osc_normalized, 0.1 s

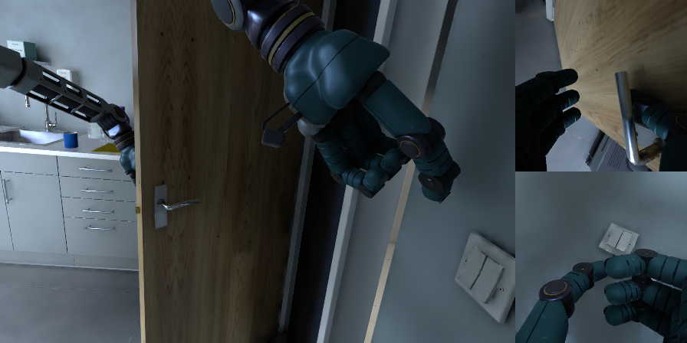R 176 -685 1316, -31 -72 -62, 89 1 -45, 0, tips 0 0 232, 37 18 173, 0 18 173, -37 18 173. L 856 -174 973, -7 -57 -82, -78 -48 40, 73, tips 0 52 232, 37 -49 235, 0 -49 235, -37 -49 235. Camera -165 -450 1415, 96 -5 -29, -3 -100 9

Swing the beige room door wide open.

[0.000, 0.000, 0.000, 0.000, 0.000, 0.000, 1.00, 0.000, 0.000, 0.000, 0.000, 0.000, 0.000, 0.000, 0.000, 0.000, 0.000, 0.000, 0.000, 0.024, 0.013, 0.002, -0.008, -0.010, -0.009, 0.28, 0.000, 0.000, 0.000, 0.000, 0.000, 0.000, 0.000, 0.000, 0.000, 0.000, 0.000, 0.000]
